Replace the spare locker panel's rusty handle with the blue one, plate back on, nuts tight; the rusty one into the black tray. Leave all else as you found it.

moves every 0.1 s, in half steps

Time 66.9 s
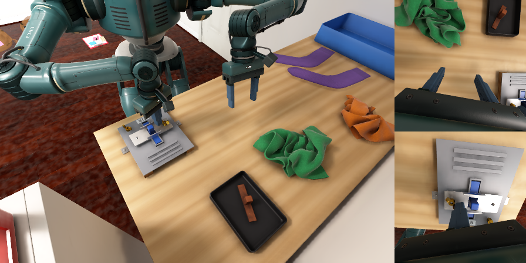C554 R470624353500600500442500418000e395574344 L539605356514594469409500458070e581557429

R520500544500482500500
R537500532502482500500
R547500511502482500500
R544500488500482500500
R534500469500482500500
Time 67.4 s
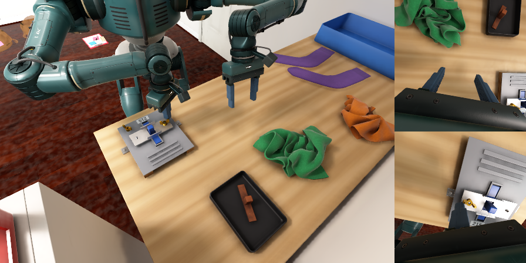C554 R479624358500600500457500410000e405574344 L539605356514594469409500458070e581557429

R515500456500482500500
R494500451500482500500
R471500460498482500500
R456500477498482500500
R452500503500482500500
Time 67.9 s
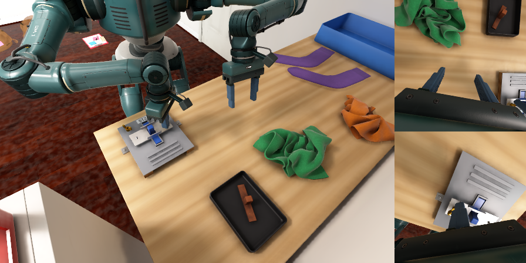C554 R476624348500600500474500404000e401573344 L539605356514594469409500458070e581557429

R457500522500482500500
R476502539500480500500
R496502549500480502500
R518502546501482502500
R537500532502482500500
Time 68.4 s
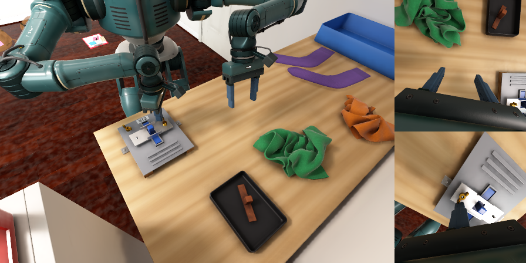C554 R471624356500600499489499401000e398573344 L539605356514594469409500458070e581557429

R546500507502482500500
R545498486500482500500
R529488482500488500500
R509476490500496500530
R492476492
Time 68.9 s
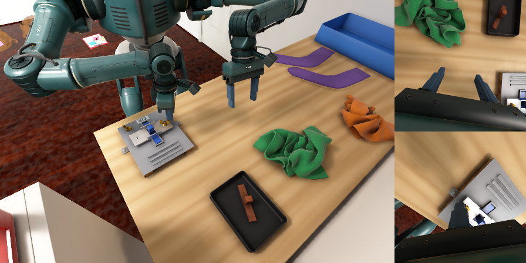C554 R480622357499600501503501400003e406571344 L539605356514594469409500458070e581557429

R481482487
R477496486
R482504489
R491506494
R497504497
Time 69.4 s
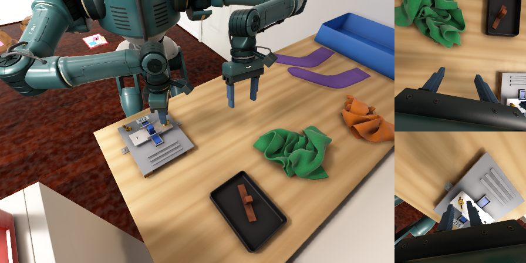C554 R476621354500600500503500400030e401570343 L539605356514594469409500458070e581557429

hold
hold
R500512500500500500496
R500526500500502500500
R500530500
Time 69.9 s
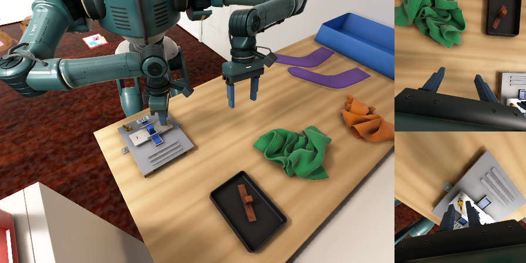C554 R476624354499600500503500400026e401572344 L539605356514594469409500458070e581557429

R500526500500502500500
R500516500
hold
hold
R500500500500500498481
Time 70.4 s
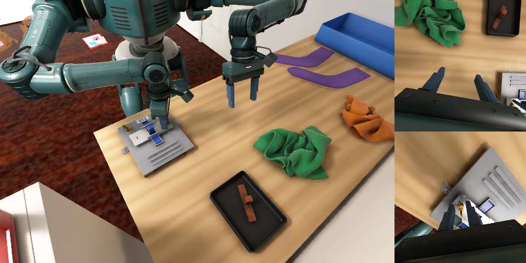C554 R476627354499600500502500400026e401574344 L539605356514594469409500458070e581557429

hold
R500500500500500500500
hold
R500498502500506500500
R500498502500538500500
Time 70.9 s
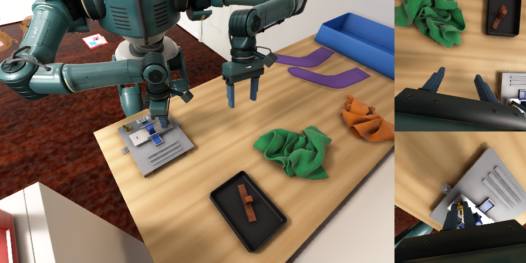C554 R476627354500600500500500400014e401574344 L539605356514594469409500458070e581557429

R500498502500572500500
R500498502500588500500
R500500502500592498500
R500500502500592498500
R500500502500592500500
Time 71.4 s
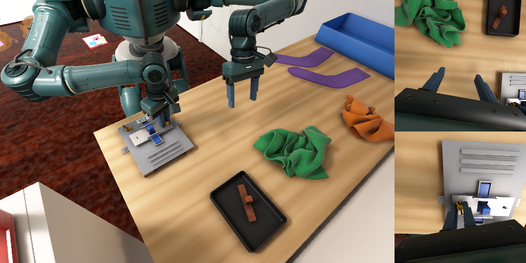C554 R475627354500600500430501428014e400577345 L539605356514594469409500458070e581557429

R502500500500592500500
R502500500500592500500
R500500500498592500500
R500500500498588500500
R500500500500556500500
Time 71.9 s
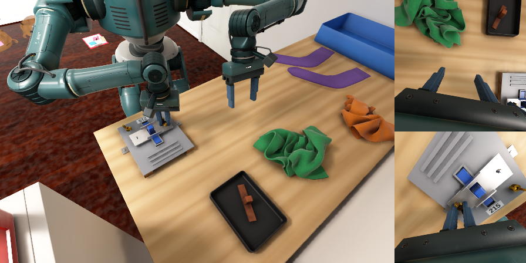C554 R476627354500600500400500502013e401580345 L539605356514594469409500458070e581557429

R500500500500524500500
hold
hold
hold
R500500500500504502512
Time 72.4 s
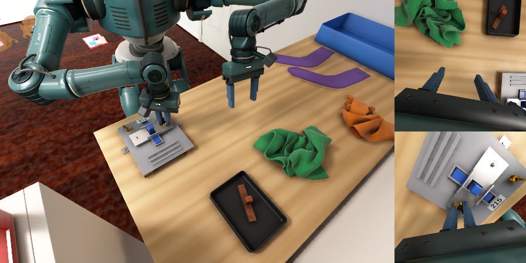C554 R476627354500600500401500511013e401581346 L539605356514594469409500458070e581557429

hold
hold
hold
R500492500
R500474500
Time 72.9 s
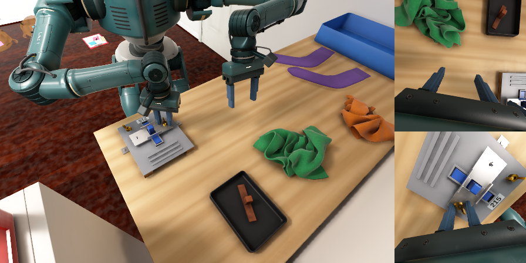C554 R476626354500600500401500513025e401580345 L539605356514594469409500458070e581557429

R494462499500492500505
R478460497500474500500
R462470495500454500500e461462490
R452486494500440500500e446466493
R447498491500432500500e445478499
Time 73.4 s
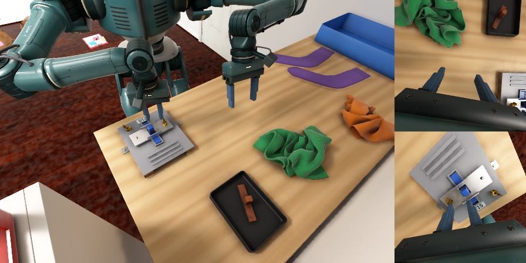C554 R467618352500600500403500475030e394573344 L539605356514594469409500458070e581557429

R445504490502428500500e439494504
R442504492501428502500
R442504492500428502500
R442504492500428502500
R444504492500430502500
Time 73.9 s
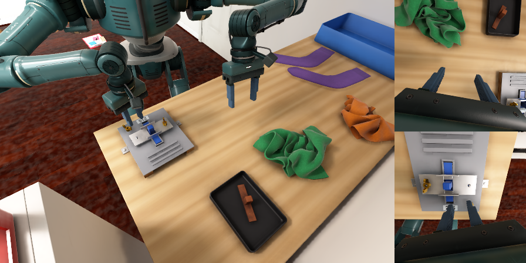C554 R451620350500600500440500420030e378571346 L539605356514594469409500458070e581557429

R450502492500440500500
R465502493500454500500
R478502497502472500500
R490502500501488502500
R498500500
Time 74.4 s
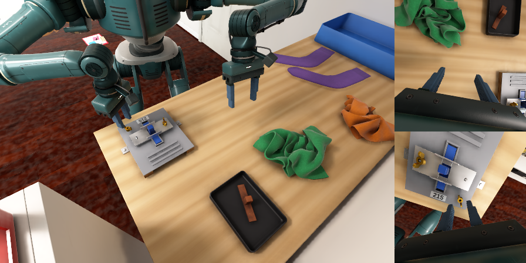C554 R444620349500600500467500406030e369570348 L539605356514594469409500458070e581557429

hold
hold
hold
R500512500500498500495
R500524500
R500532502500496500500
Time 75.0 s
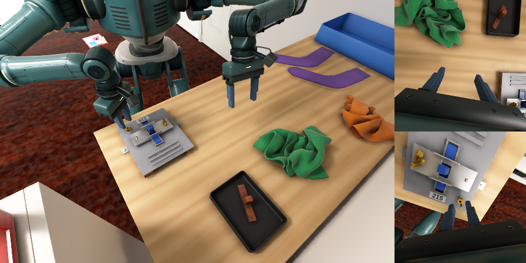C554 R444623349500600500467500405025e369572348 L539605356514594469409500458070e581557429

R500534500
R498532500500496500500
R498526500
R500516502
hold
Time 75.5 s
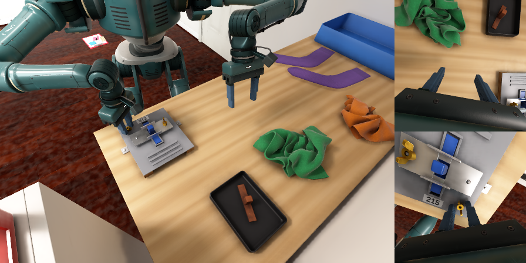C554 R444630349500600500470500405025e369575349 L539605356514594469409500458070e581557429

hold
R500498500500500500481
hold
hold
hold
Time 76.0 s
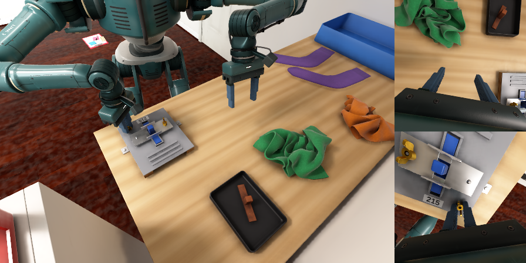C554 R444630349500600500470500405014e369575349 L539605356514594469409500458070e581557429

hold
hold
R500482500
R503466497
R522460479
R541466459
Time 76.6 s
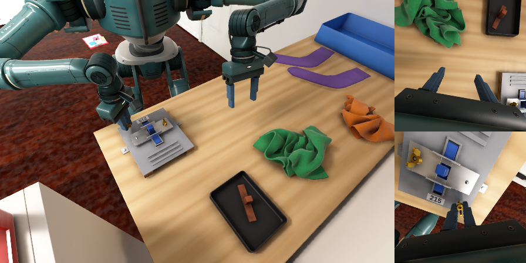C554 R445625349500600500470500405014e371572348 L539605356514594469409500458070e581557429

R545482451
R539498458
R523512475
R509520490
R503518495
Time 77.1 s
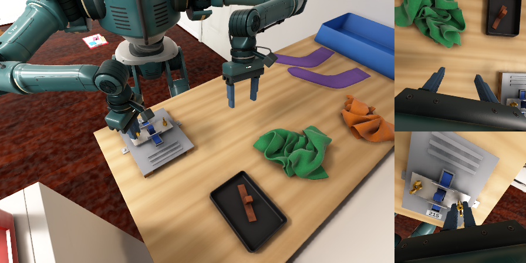C554 R454624339500600500470500405014e380572345 L539605356514594469409500458070e581557429

R503510497
R501504502
hold
R497504503
R496504501
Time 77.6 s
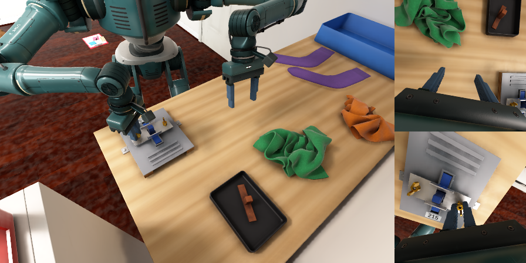C554 R454625339500600500470500405014e380573346 L539605356514594469409500458070e581557429

R498502500
R502500499
hold
hold
R500502500
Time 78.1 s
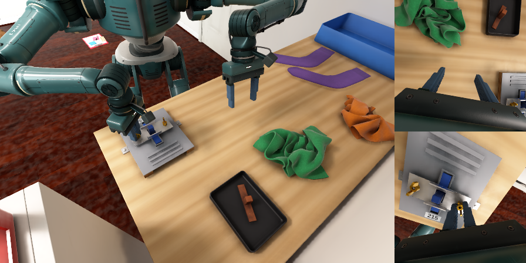C554 R454626339500600500470500405014e380573346 L539605356514594469409500458070e581557429

R500504500498506500500
R500504500499538498500
R500502500500574498500
R502500500500590500500e500502500
R500500500500592500500
